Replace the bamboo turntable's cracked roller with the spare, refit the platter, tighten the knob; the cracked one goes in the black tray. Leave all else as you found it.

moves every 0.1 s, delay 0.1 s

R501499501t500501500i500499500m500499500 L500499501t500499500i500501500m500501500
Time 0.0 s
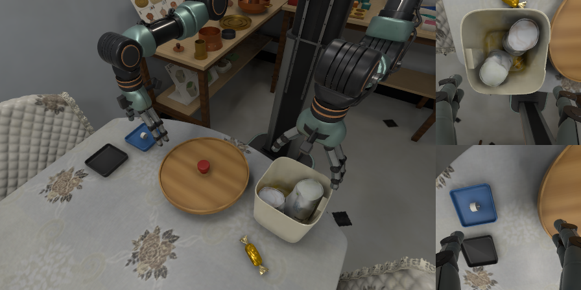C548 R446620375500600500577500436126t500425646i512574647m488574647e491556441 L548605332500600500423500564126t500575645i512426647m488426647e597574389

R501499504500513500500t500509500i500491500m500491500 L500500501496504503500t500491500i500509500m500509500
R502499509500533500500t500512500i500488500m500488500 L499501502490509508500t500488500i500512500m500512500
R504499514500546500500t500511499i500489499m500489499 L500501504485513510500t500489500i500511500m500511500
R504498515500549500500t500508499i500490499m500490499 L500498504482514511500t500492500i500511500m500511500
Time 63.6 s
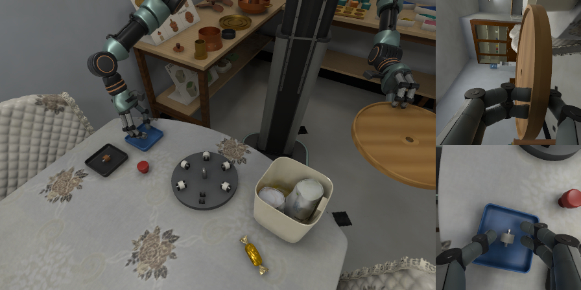C548 R435643394534591476473484405034t500474645i512525646m488525646e463558463 L620597373481504402500600504008t500545646i512520617m488520617e649551494

hold
R500499501
hold
Rt500504500i500496500m500497500
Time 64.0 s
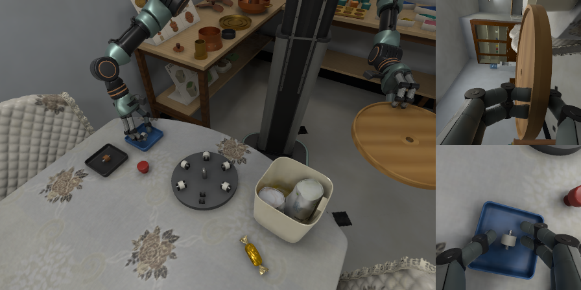C548 R435645394534591476473485405034t500474645i512525646m488525646e463559462 L620597373481504402500600504008t500545646i512520617m488520617e649551494

Rt500505500i500495500m500490500
Rt500505500
Rt500505500i500495500m500496500
Rt500505500i500495500m500497500
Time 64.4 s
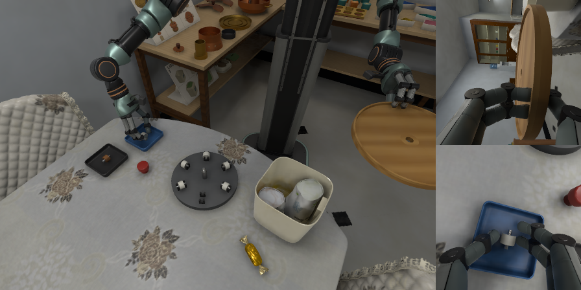C548 R435645394534591476473485405021t500480645i512520646m488517646e463559462 L620597373481504402500600504008t500545646i512520617m488520617e649551494

Rt500502500i500499500m500501500
Rt500506498i500496499m500495499
Rt500511495i500492497m500489496
R500498500t500510496m500490497
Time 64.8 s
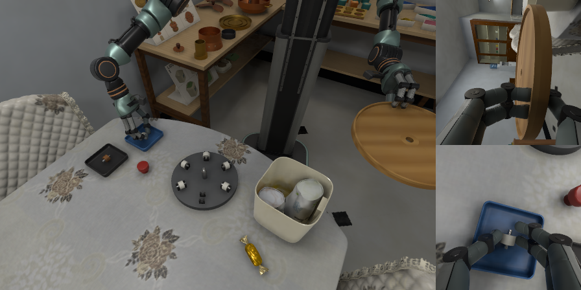C548 R435645394534591476473485405014t500484644i512514645m488516646e463559462 L620597373481504402500600504008t500545646i512520617m488520617e649551494

R500495500t500509497m500489497
R501490501
R501481501500499500500m500488496
R501475501t500506498i500499500
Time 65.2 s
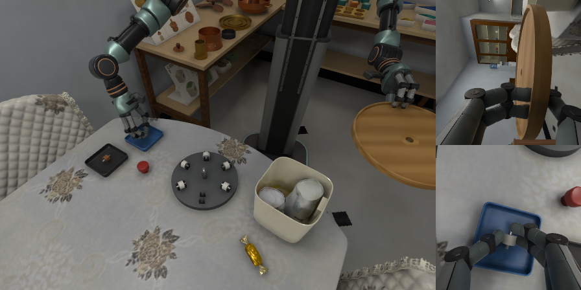C548 R435641394534591476474485405010t500486644i512510644m488517647e462557465 L620597373481504402500600504008t500545646i512520617m488520617e649551494

R501482501t500505499i500500501m500490497
Rt500504499i500501501
Rt500504499i500502501m500491497
Rt500503499i500503501m500493498
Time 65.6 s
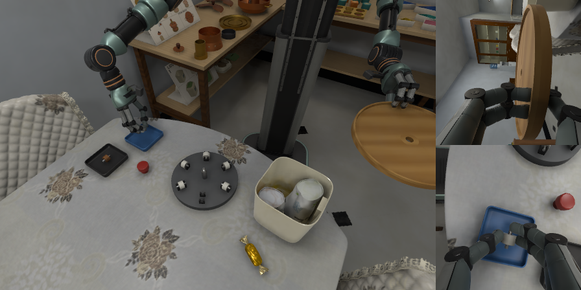C548 R435636394534591476474485405012t500485645i512510644m488516647e460556467 L620597373481503402500600503008t500545646i512520617m488520617e649551494

Rt500501499i500504501m500494498
Rm500495498
Rt500501500i500503501
R501498500t500503499i500501500m500494498
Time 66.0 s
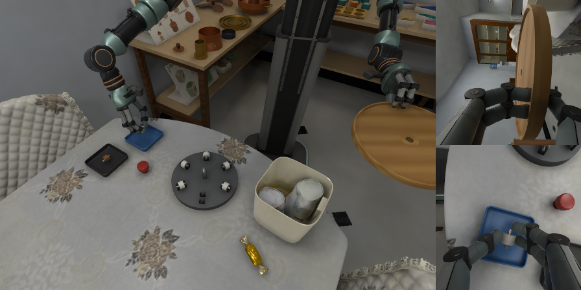C548 R435636394534591476474485405015t500483645i512514645m488516647e460556467 L620597373481504402500600504008t500545646i512520617m488520617e649551494

Rt500507498i500498500m500492498
Ri500497499
hold
R501499501t500505498
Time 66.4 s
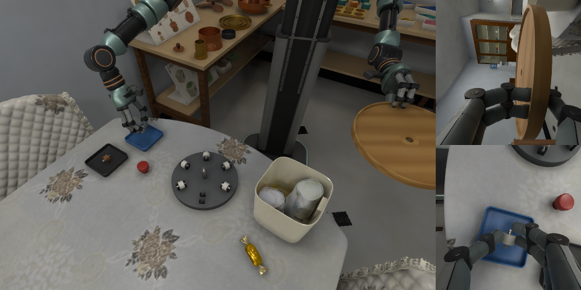C548 R435636394534591476474485405013t500484645i512512645m488516647e460556467 L620597373481504402500600504008t500545646i512520617m488520617e649551494

R503491498499503500500t500502499i500501501m500494498
R507476494498509498500t500501500i500502501
R516471485497513497500i500503501m500495498
R527477473497515496500
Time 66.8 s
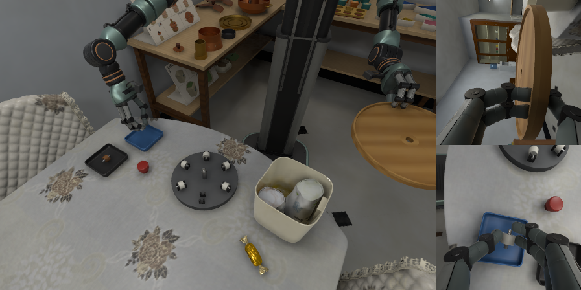C548 R438629390533590470463483409015t500483646i512513646m488515647e458554473 L620597373481503402500600503008t500545646i512520617m488520617e649551494

R534487464496517496500t500502499m500497499
R537494460496517496500
R537498460496517496500t500502499
R537499460495517497500t500503499
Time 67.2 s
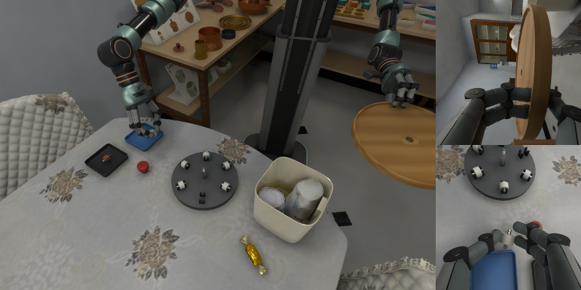C548 R452626373529586458441481421016t500482646i512515646m488515647e466561470 L620597373481504402500600504008t500545646i512520617m488520617e649551494

R537499460495517498500t500505499i500499500m500495499
R537499461495517498500t500505498
R538499460494518498500
R537499460494518498500t500503499
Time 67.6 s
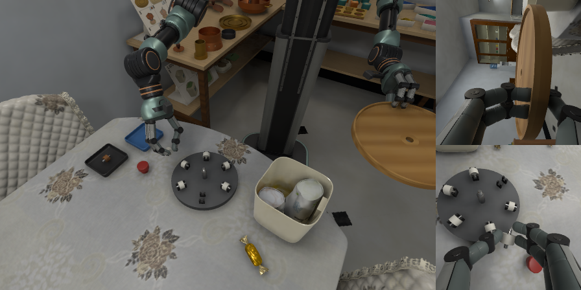C548 R468626356520581445422479441014t500484645i512514646m488516647e481570463 L620597373481504402500600504008t500545646i512520617m488520617e649551494

R537499460494517499500t500501500i500501500m500495498
R537499460495517499500
R536503463495517499500m500496499
R532510467495516500500m500497499
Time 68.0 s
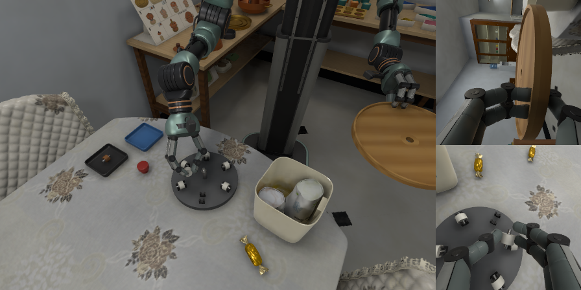C548 R485627336504576435409477467015t500483646i512515646m488516647e501576452 L621597373481504402500600504008t500545646i512520617m488520617e649551494

R522515477496513501500t500501499i500501500
R512518489497508500500
R503515499498504500500
Rt500505499i500499500m500496499
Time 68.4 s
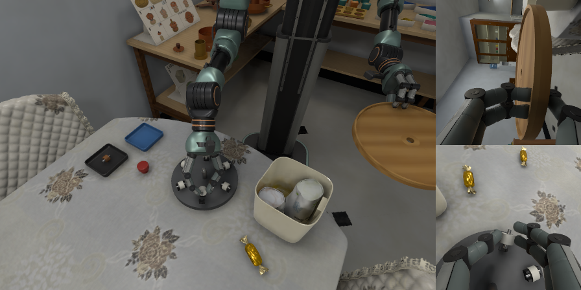C548 R489633331497573432406475477016t500482645i512515646m488515647e510576447 L621597372481504402500600504008t500545646i512520617m488520617e649551494

R499501502t500508498i500496499m500493498
Rt500509497i500495498m500492497
Rt500506498i500497499m500492497
R500501501t500503499i500501501m500494498
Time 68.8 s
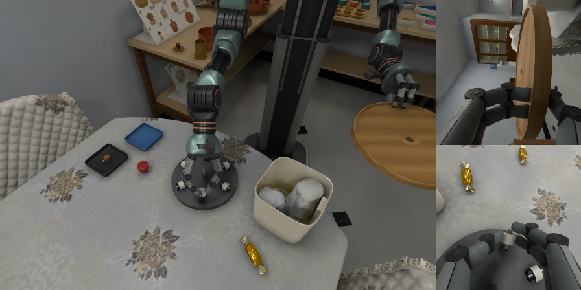C548 R489634331497573432406475478012t500484645i512511645m488516647e510576447 L621597373481504402500600504008t500545646i512520617m488520617e649551494

R499505501500502499500t500501499
R499507502t500501500i500502501m500495498
R500506502i500502501
R500503502t500502500m500496499
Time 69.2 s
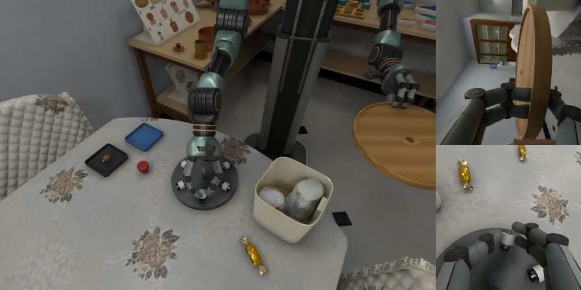C548 R489636331496573432405476479015t500483646i512514646m488515647e510576446 L621597373481504402500600504008t500545646i512520617m488520617e649551494

R500502503t500502499m500497499
R500501503503500500500i500501500
R500500502508500500500
R500499499513500500500i500501500
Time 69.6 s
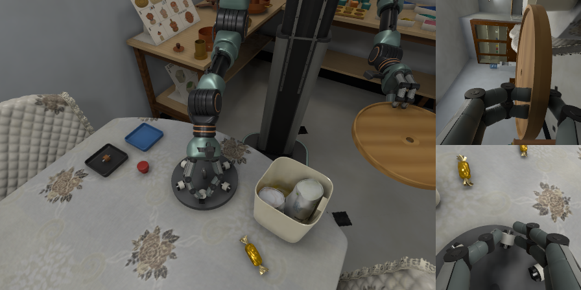C548 R489638332496577436405477478016t500482646i512515647m488515647e510575445 L621597373481504402500600504008t500545646i512520617m488520617e649551494

R500499497516500499500t500501500
R500499496517500499500t500502499
R500500496517501500500t500503499
R500500498512500500500
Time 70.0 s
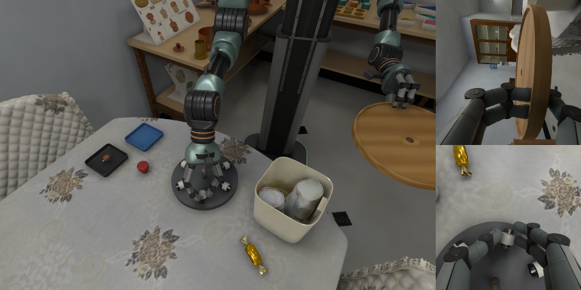C548 R489638331496591459405484474016t500482646i512515647m488515647e509571433 L621597372481504402500600504008t500545646i512520617m488520617e649551494

R500502500503500500500i500499499
Rt500504499m500496499
hold
R500499501499500500500i500499500
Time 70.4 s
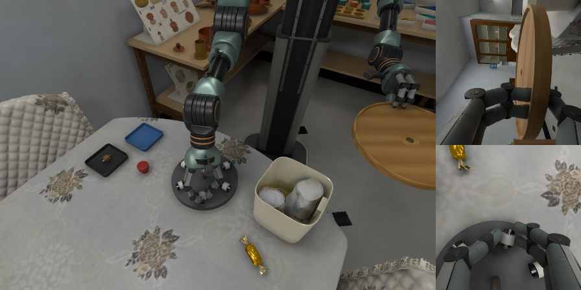C548 R489639331497591459405484473015t500483645i512514646m488516647e509570431 L621597373481504402500600504008t500545646i512520617m488520617e649551494

Rm500495498
hold
Rt500502499i500501500
R499501501t500501500m500496499
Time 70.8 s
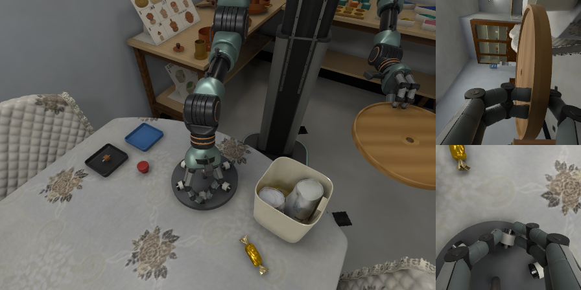C548 R489639331497591458405484473014t500483646i512514646m488515647e509570431 L621597372481504402500600504008t500545646i512520617m488520617e649551494

R500503501m500497499
R500503501t500503499m500496499
R500502501
Rt500502499
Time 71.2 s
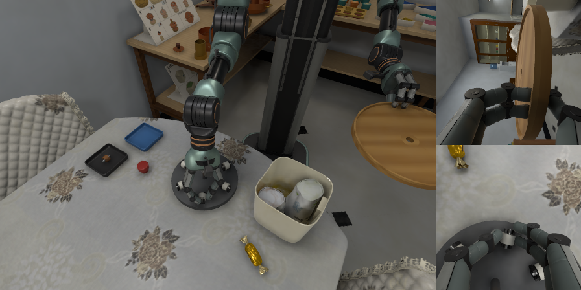C548 R489641331497591458405484473015t500483646i512515646m488516647e508570430 L621597373481504402500600504008t500545646i512520617m488520617e649551494

hold
R500499501
Rt500503499i500499500
Rt500502499m500498499
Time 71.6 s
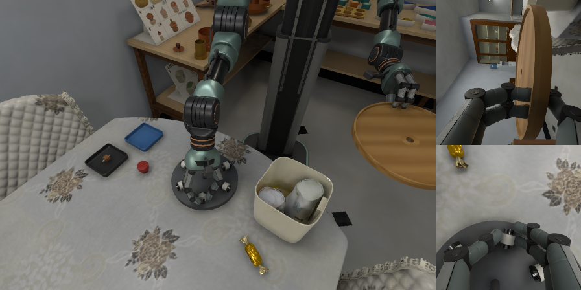C548 R489641331497591458405484473015t500483646i512515646m488515647e508570430 L621597373481504402500600504008t500545646i512520617m488520617e649551494

Rt500500501i500501500m500501500
Rt500498500i500502500m500502500
Rt500497500i500504500m500503500
Rt500496500i500505500m500504500
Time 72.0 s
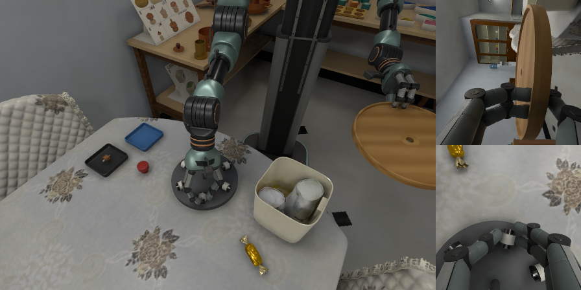C548 R489641331497591458405484473019t500481646i512516646m488517647e508570430 L621597373481504402500600504008t500545646i512520617m488520617e649551494

Rt500494500i500507501m500507500
hold
hold
Ri500502500
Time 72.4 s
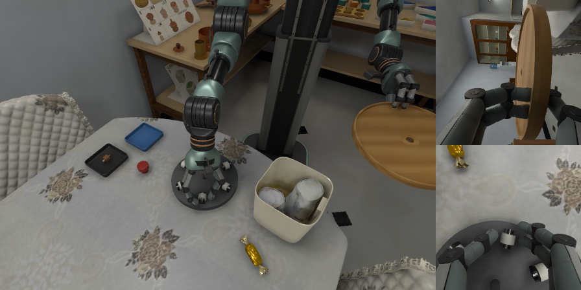C548 R489641331497591458405484473031t500475646i512523647m488524647e508570430 L621597373481504402500600504008t500545646i512520617m488520617e649551494

hold
Ri500501500
hold
R500493501
R500484501
R498473503501498500500
R493463505504494500500
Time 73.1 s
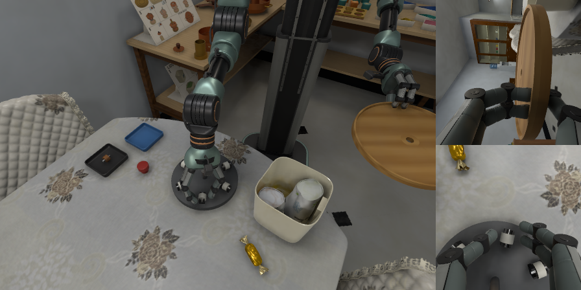C548 R489637331497591459405484473032t500475646i512523647m488524647e509570432 L621597373481504402500600504008t500545646i512520617m488520617e649551494

R483464512507491500500
R471472520509490500500
R463483526509489500500
R459492529509488500500
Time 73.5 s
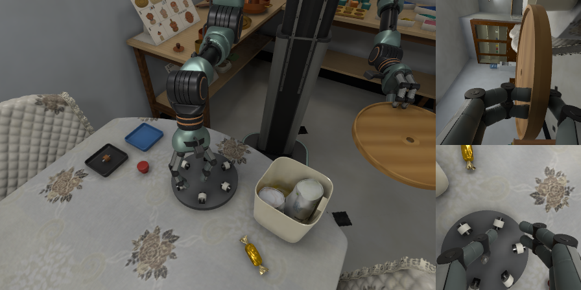C548 R480624337501595468409487459032t500475646i512523647m488524647e498569433 L621597373481504402500600504008t500545646i512520617m488520617e649551494

R460498530510489501500
R460499530509489502500
R460499530509489502500
R460499530509489502500
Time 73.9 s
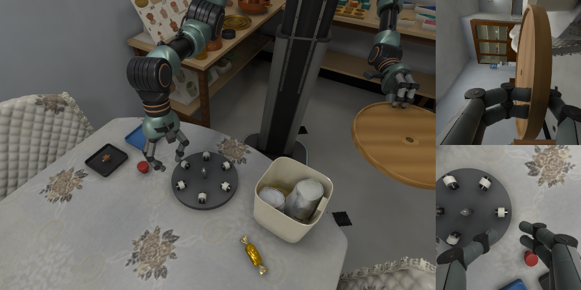C548 R462623350504598481418492443032t500475646i512523647m488524647e485566436 L620597373481504402500600504008t500545646i512520617m488520617e649551494

R460498529509489502500
R460498529509489503500
R464499527508490503500
R471499523506492503500
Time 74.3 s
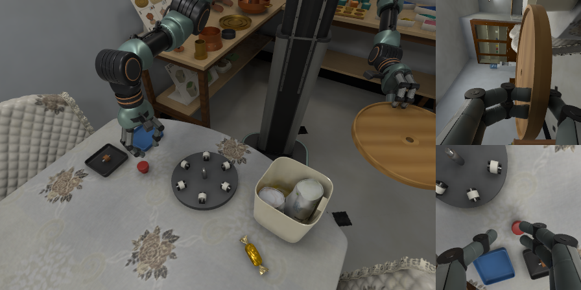C548 R445623363502600495429498430032t500475646i512523647m488524647e475562438 L620597373481504402500600504008t500545646i512520617m488520617e649551494

R482498514504495502500
R492498507
R499499502
hold
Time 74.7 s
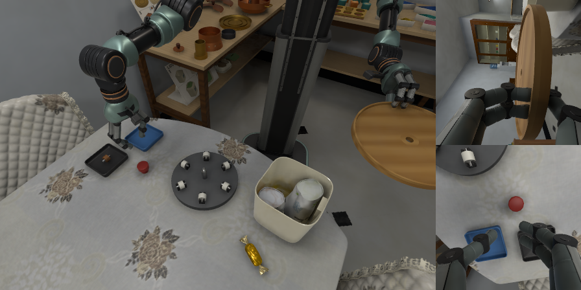C548 R438623368500600500433500426032t500475646i512523647m488524647e473560439 L620597373481504402500600504008t500545646i512520617m488520617e649551494

hold
B500498497
B499494487
B499487473
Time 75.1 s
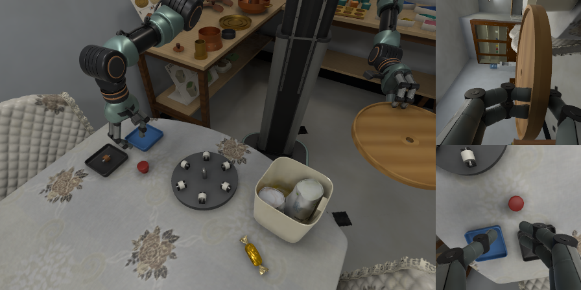C548 R437623369500600500433500426032t500475646i512523647m488524647e472560441 L620597372480504402500600504008t500545646i512520617m488520617e649551494

B498480459
B497474447
B496470438
B495467430
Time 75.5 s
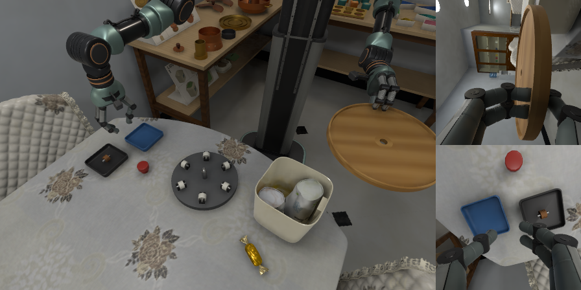C548 R417623391500600501424500436032t500475646i512523647m488524647e459561460 L598597371468504405501600504008t500545646i512520617m488520617e642551487

B495465426
B495464424
B495465426
B495469432
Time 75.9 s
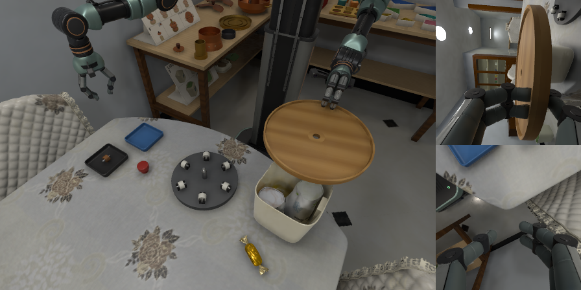C548 R387623440500600500410500456032t500475646i512523647m488524647e447561493 L558597376446504416502600503008t500545646i512520616m488520617e631551478

B496471438
B497476449
B498481460
B499489475
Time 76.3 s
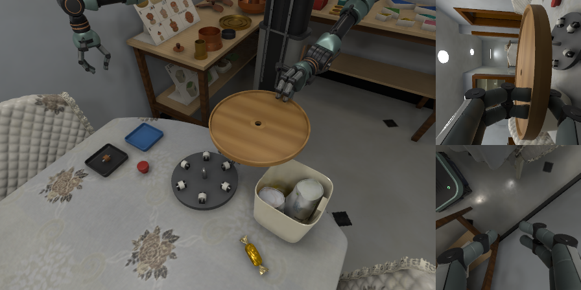C548 R376623472500600500405500470032t500475646i512523647m488524647e442561517 L536597384434503425502600503008t500545646i512520616m488520617e622551474

B499495488
hold
hold
hold
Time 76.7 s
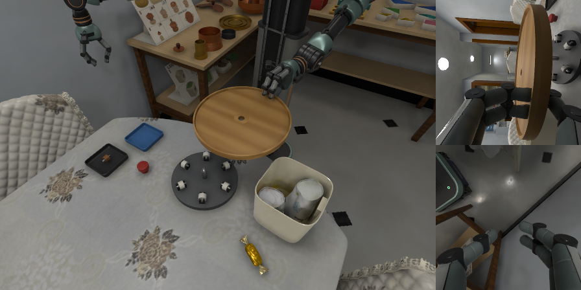C548 R374623479500600500404500473032t500475646i512523647m488524647e442561521 L531597386432504427502600503008t500545646i512520616m488520617e621551473

hold
hold
L489498493
L478500484
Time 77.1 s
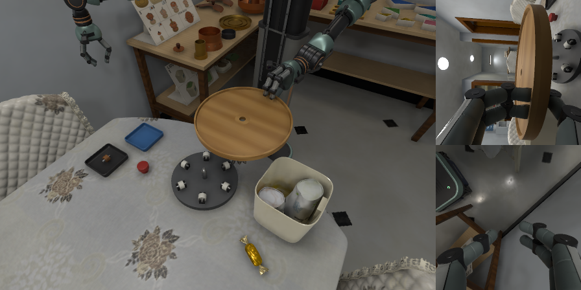C548 R374623479500600500404500473032t500475646i512523647m488524647e442560520 L531597386432504427502600503008t500545646i512520616m488520616e619553473

L467502476498500502500
L461507471
L460516471498500501500
L463526474
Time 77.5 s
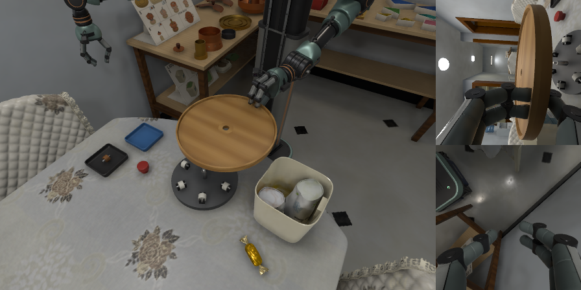C548 R374623479500600500404500473032t500475646i512523647m488524647e442560520 L516600375432502427501600501008t500545646i512520616m488520616e605566465

L474536482499500501500
L484544488499500502500
L493542495
L499532499
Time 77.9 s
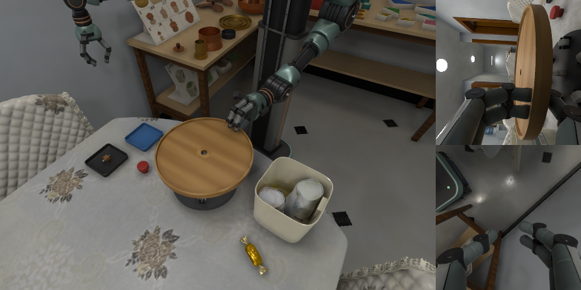C548 R374623479500600500404500473032t500475646i512523647m488524647e442561521 L505617367432500427500600500008t500545646i512520616m488520616e592574455

L501521500
L501514501
L501506501
hold
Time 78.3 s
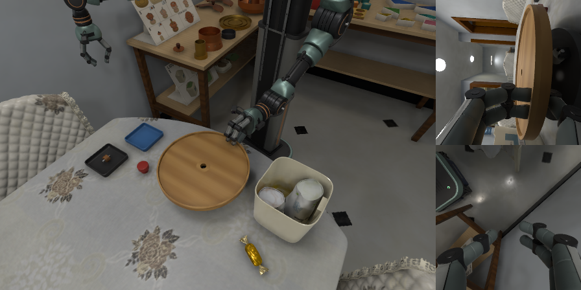C548 R374623479500600500404500473032t500475646i512523647m488524647e442561521 L505626367432500427500600500008t500545646i512520616m488520616e589575452

hold
L502502500
L502505500
L501504500
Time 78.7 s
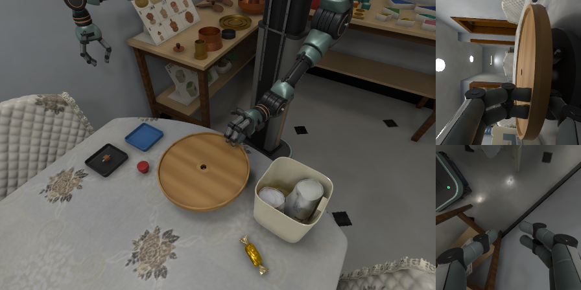C548 R374623479500600500404500473032t500475646i512523647m488524647e442561521 L505627367432500427500600501008t500545646i512520616m488520616e589575451

L501502500
L501501500
L501501500
L501501500
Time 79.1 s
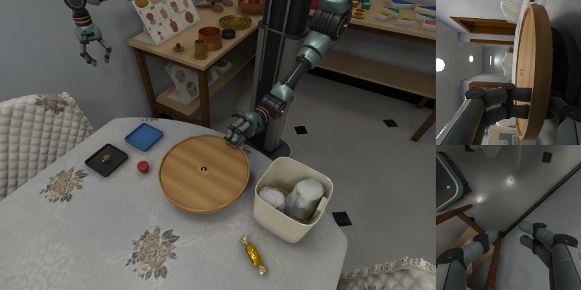C548 R374623479500600500404500473032t500475646i512523647m488524647e442561521 L505629367432501427500600501008t500545646i512520616m488520616e588576450

L501501501
L501502501
L501502501
hold
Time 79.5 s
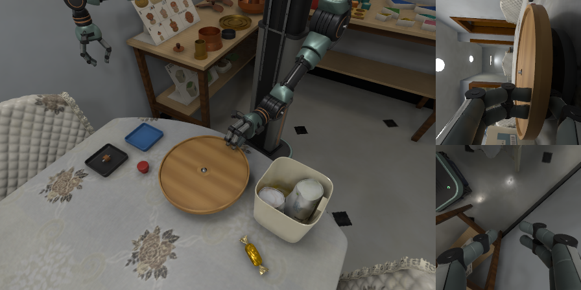C548 R374623479500600500404500473032t500475646i512523647m488524647e442561521 L505630367432500427500600501008t500545646i512520616m488521616e587576450

L501499500
hold
hold
Lt500487499i500499500m500499500
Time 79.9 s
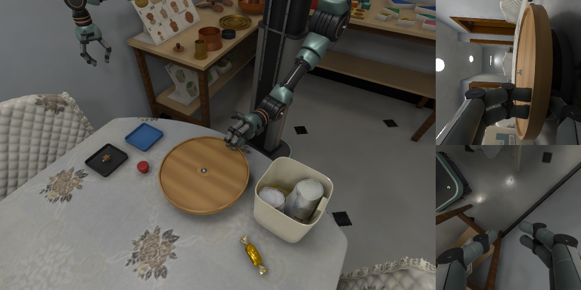C548 R374623479500600500404500473032t500475646i512523647m488524647e442561521 L505631367432500427500600501008t500545646i512521616m488521616e587576449

Lt500501500i500493510m500493510
Lt500501500i500489511m500489511
Lt500501500i500488511m500488511
L501500500500500499500t500499500i500487510m500487510
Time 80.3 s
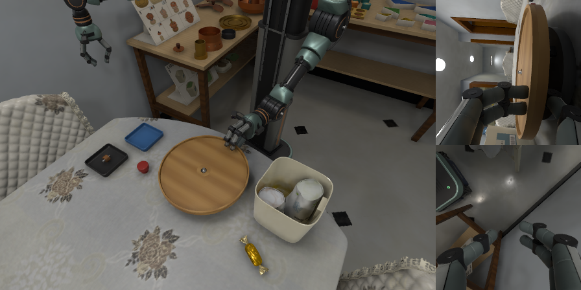C548 R374623479500600500404500473032t500475646i512523647m488524647e442561521 L505630367432500427500600500017t500547646i512513625m488513625e587576449

L501500500i500487510m500486510
Li500486509m500486509
Li500485508m500485508
Li500484507m500484507
